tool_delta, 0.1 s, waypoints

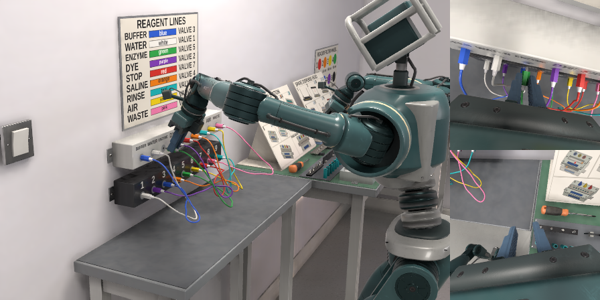R 335 474 2023, -56 83 7, 12 0 99, 31. L -143 436 1621, -43 88 22, 45 0 89, 13. Base. Camera 1516, 0 26 96, 100 -1 0

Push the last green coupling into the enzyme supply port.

R500500500 L511500507500500499487 B500500500
